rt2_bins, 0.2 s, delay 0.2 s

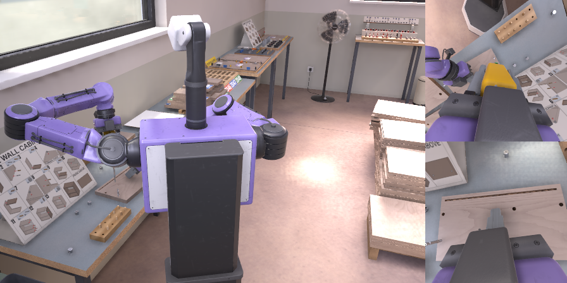R 483 242 836, 33 60 -73, 88 -48 0, 0. L 351 288 1027, -25 -8 -97, -30 95 0, 46. Base. Camera -989 126 1663, 89 -15 -42, -16 -99 1

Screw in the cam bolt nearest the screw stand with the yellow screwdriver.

0 128 128 128 128 128 128 255 128 128 128 128 128 128 156 128 128 128
